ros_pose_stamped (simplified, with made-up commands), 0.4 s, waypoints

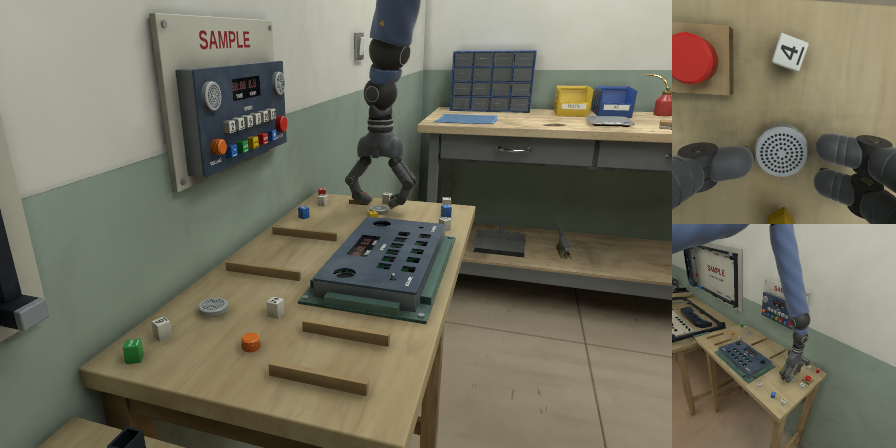R -27 -905 25, 1 2 -100, -25 97 1, 45, tips 0 -34 160, 15 32 159, -15 34 163. Base. Camera 1023 -329 404, -78 -53 -34, -55 83 -2
pose: {position: {x: -0.0269, y: -0.9053, z: 0.0246}, orientation: {x: -0.124, y: 0.992, z: 0.007, w: 0.005}}
gripper: {position: 0.0449}
thumb: {thumb_x: 0.0000, thumb_y: -0.0343, thumb_z: 0.1605}
index: {index_x: 0.0152, index_y: 0.0320, index_z: 0.1595}
middle: {middle_x: -0.0152, middle_y: 0.0343, middle_z: 0.1634}
base: {forward: 0.0000, left: 0.0000, turn_left: 0.000}

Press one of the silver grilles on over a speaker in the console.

pose: {position: {x: -0.0267, y: -0.9055, z: 0.0243}, orientation: {x: -0.127, y: 0.992, z: 0.007, w: 0.001}}
gripper: {position: 0.0458}
thumb: {thumb_x: 0.0000, thumb_y: -0.0358, thumb_z: 0.1585}
index: {index_x: 0.0152, index_y: 0.0337, index_z: 0.1598}
middle: {middle_x: -0.0152, middle_y: 0.0337, middle_z: 0.1597}
base: {forward: -0.0001, left: 0.0000, turn_left: 0.000}
